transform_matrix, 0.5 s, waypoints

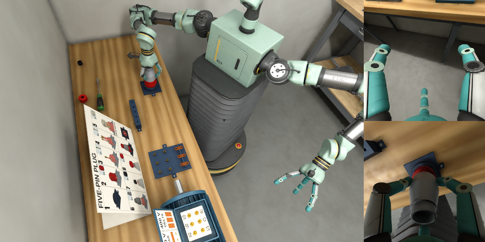R 325 -311 101, 0 0 -100, -98 -20 0, 53, tips 0 -35 147, 30 17 146, -30 17 146. L 296 575 68, 76 3 -65, 24 -94 24, 142, tips 0 82 147, 71 -41 147, -71 -41 147. Base. Camera 849 401 992, -42 -36 -84, -72 70 6
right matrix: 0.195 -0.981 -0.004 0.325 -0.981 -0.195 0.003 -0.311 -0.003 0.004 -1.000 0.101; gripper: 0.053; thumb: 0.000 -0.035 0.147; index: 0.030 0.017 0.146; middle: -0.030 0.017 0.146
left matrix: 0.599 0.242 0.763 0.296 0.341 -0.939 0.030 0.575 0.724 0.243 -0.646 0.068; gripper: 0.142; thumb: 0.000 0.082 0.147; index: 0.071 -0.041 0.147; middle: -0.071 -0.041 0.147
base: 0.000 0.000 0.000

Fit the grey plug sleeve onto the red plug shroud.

right matrix: 0.195 -0.981 -0.004 0.325 -0.981 -0.195 0.002 -0.311 -0.003 0.003 -1.000 0.094; gripper: 0.039; thumb: 0.000 -0.017 0.141; index: 0.009 0.006 0.137; middle: -0.007 0.003 0.136
left matrix: 0.599 0.242 0.763 0.296 0.341 -0.940 0.030 0.575 0.724 0.242 -0.645 0.068
